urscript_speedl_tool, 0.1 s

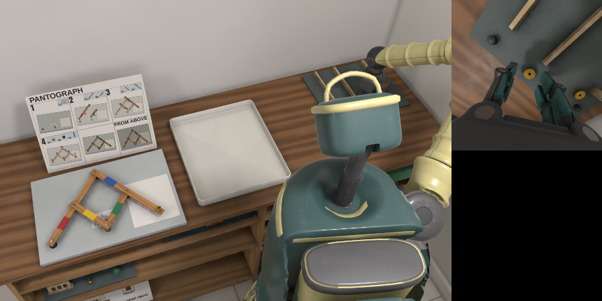R 583 1426 1415, -1 100 0, 68 1 73, 46. Base. Camera 1497, 1 78 63, 100 -1 0

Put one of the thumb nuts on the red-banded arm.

speedl(in_tool([-0.012, 0.017, 0.034, 0.00, 0.00, 0.00]), a=5)
rq_move(150)
set_base([0.000, 0.000, 0.00])
